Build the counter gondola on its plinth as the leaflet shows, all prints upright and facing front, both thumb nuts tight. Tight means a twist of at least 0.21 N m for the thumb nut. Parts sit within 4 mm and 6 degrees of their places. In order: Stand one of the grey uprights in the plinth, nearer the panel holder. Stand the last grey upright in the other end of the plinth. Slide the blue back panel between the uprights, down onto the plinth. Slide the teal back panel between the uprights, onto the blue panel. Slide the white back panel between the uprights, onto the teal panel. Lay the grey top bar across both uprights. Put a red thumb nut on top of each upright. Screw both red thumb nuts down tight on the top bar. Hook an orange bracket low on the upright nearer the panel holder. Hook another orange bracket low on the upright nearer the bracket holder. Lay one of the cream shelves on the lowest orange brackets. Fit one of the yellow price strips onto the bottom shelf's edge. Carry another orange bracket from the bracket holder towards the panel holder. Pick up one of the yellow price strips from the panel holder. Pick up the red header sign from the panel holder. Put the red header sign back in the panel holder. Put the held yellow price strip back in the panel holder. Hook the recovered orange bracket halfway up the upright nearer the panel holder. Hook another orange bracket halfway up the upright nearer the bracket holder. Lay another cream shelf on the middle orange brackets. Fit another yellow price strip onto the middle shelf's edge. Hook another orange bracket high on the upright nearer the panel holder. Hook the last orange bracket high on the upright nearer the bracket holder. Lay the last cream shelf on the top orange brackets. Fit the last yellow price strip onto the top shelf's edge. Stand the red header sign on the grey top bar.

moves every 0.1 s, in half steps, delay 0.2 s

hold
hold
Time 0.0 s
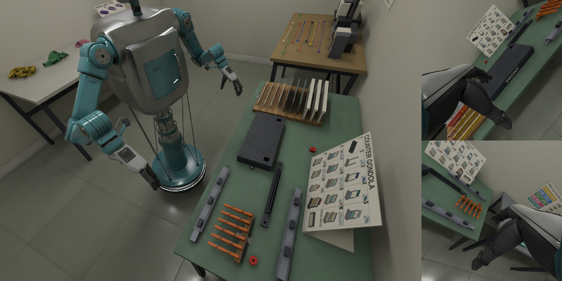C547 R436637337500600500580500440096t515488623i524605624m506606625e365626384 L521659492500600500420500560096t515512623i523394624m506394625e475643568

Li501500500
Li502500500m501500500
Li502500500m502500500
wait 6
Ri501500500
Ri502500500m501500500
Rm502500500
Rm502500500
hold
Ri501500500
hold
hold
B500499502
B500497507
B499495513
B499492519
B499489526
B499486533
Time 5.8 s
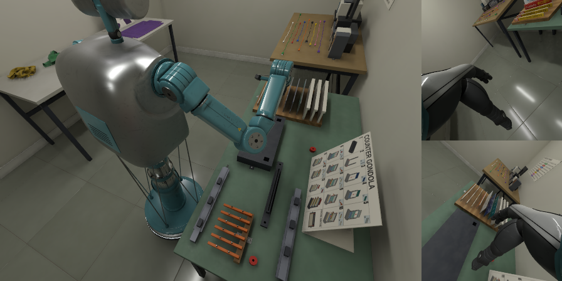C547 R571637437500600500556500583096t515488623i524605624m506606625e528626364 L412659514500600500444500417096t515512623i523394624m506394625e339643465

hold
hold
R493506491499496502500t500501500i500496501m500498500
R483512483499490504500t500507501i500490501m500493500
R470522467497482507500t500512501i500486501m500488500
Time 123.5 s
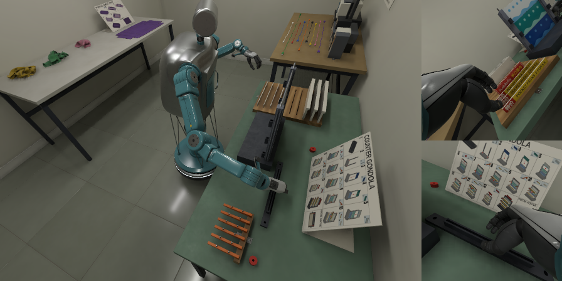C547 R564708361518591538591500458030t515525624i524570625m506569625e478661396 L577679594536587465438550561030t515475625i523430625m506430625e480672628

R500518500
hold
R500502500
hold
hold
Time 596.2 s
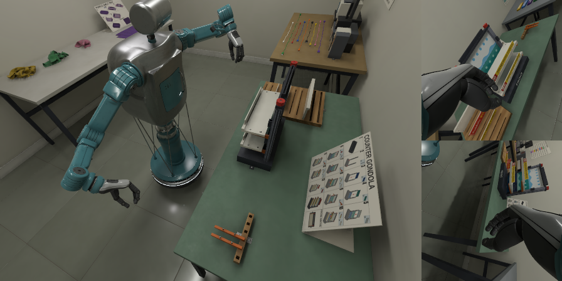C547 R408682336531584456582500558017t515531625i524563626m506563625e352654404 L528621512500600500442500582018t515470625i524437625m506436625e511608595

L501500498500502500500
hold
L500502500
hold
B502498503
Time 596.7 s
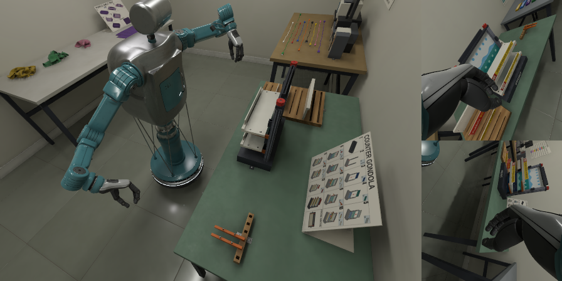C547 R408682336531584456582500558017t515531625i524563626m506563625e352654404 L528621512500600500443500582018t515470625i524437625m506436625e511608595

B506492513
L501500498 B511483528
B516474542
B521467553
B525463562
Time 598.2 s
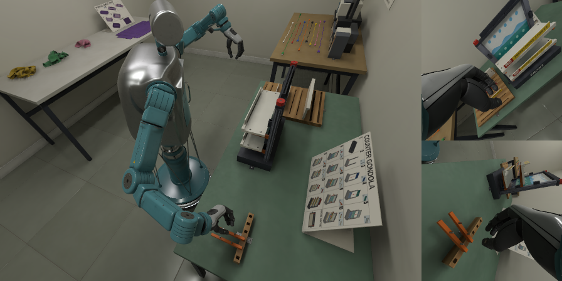C547 R511682309548585477542500591017t515531625i524563626m506563625e429654341 L528621521500600500410500543018t515470625i524437625m506436625e471608586

hold
hold
hold
hold
hold
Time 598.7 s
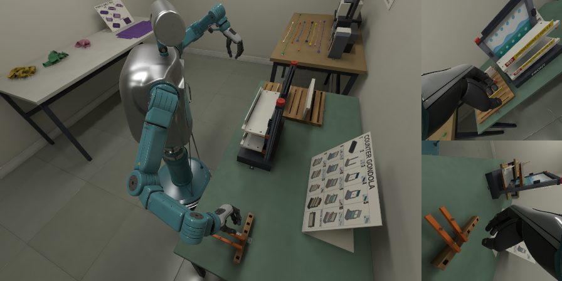C547 R512682309548584477542500591017t515531625i524563626m506563625e429654341 L528621522500600500410500543018t515470625i524437625m506436625e471608586

R500510500
R497522501
R497538503
R496550505
R499552502
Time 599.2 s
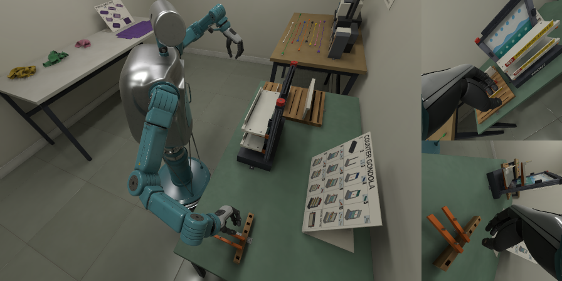C547 R511688309549584477542500591017t515531625i524563626m506563625e429656342 L528621522500600500409500543018t515470625i524437625m506436625e471608585

R503544499
R503532497
R503520499
hold
hold
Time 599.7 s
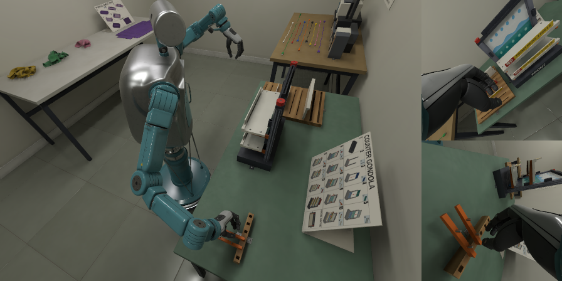C547 R512697309549584477542500591017t515531625i524563626m506563625e430658344 L528621522500600500409500543018t515470625i524437625m506436625e471608585

R500500500
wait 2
R508510497
R513522494
R519534490
R523540490
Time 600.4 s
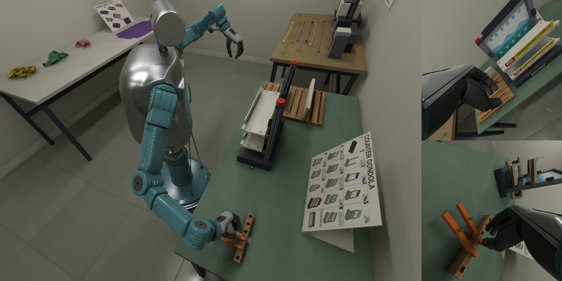C547 R513699309549584477542500591017t515531625i524563626m506563625e432659344 L528621522500600500409500543018t515470625i524437625m506436625e471608585

R519534490
R513522494
R505510498499500502500
hold
hold
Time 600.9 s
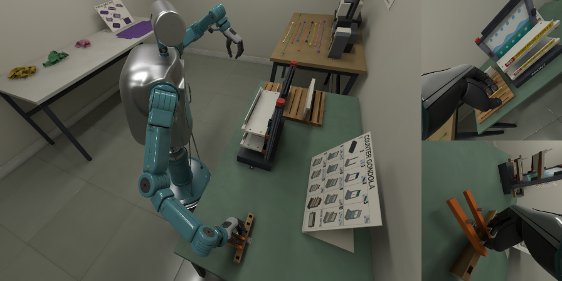C547 R517707307548585477542501591017t515531625i524563626m506563625e437660343 L528621522500600500409500543018t515470625i524437625m506436625e471608585

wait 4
R499500502
hold
hold
hold
Rt500506500i500494500m500495500
hold
Rt500506500i500494500m500495500
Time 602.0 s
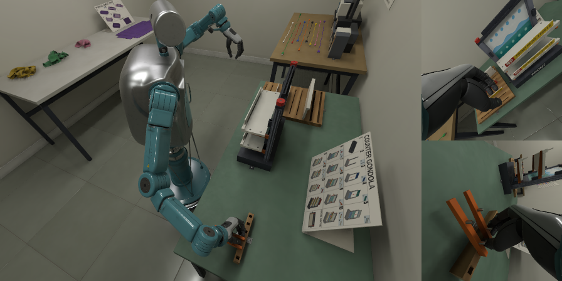C547 R517707307548585477542501591017t515531625i524563626m506563625e437660343 L528621522500600500409500543018t515470625i524437625m506436625e471608585

Rt500506500i500494500m500495500
Rt500502499i500498499m500499500
Rt500509497i499495498m500497498
Rt501516493i498493496m499494496
Rt502520492i498491496m499492496
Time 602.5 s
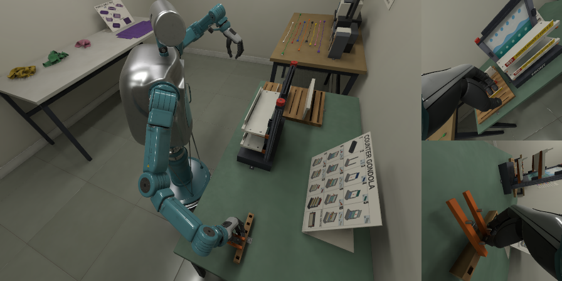C547 R517706307548585477542501591007t515535625i524557626m507558626e437660343 L528621522500600500409500543018t515470625i524437625m506436625e471608585

hold
Ri498490496
R500494500
R500484500
R498472499
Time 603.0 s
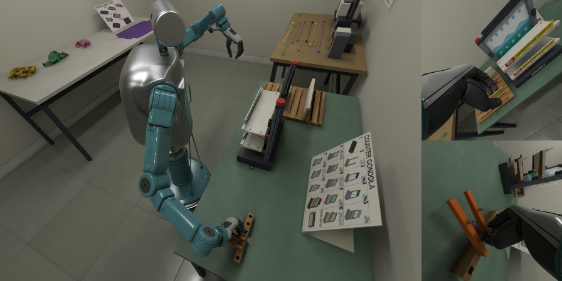C547 R517707307548585477542501591005t515538624i524557625m506557625e437660343 L528621522500600500409500543018t515470625i524437625m506436625e471608585

R497462501
R499456502
R500454500
R500462500
R500474500
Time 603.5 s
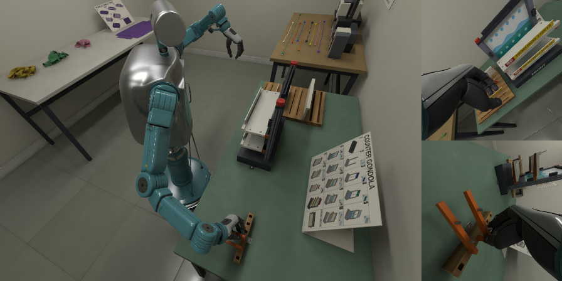C547 R517698307548585477542501591005t515538624i523557625m506557625e435657342 L528621522500600500409500543018t515470625i524437625m506436625e471608585

R500486500
hold
hold
hold
R503492510 L498496510
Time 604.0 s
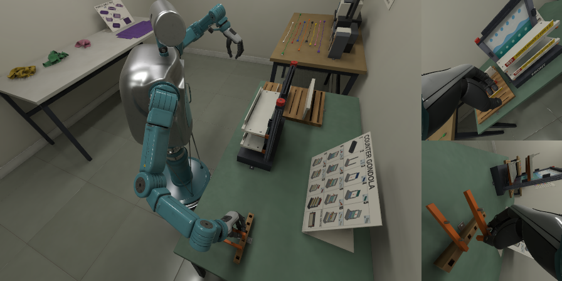C547 R517693307548585477542501591005t515538624i523557625m506557625e435656341 L528621522500600500409500543018t515470625i524437625m506436625e471608585

R506482524502500501500 L498490523
R512468547504500501500 L498480544
R517454567504500500500 L497474565
R520444583504498500500 L495466581
R522442590506498502500 L492462587
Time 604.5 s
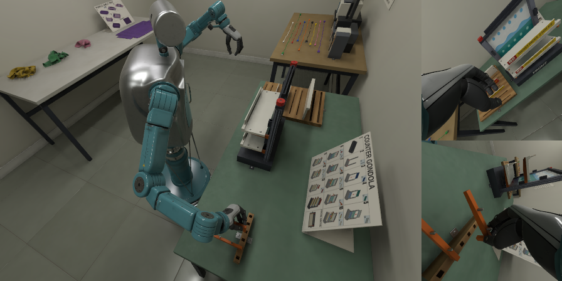C547 R519686316547585478542500591005t515538624i523557625m506557625e432657342 L527618531500600500409500543018t515470625i524437625m506436625e465607588

R525444593506498502500 L493462585
R526444594506498502500 L494468577
R528446594506498500500 L497474565
R528448594506498500500 L496480550
R528448596 L498484533
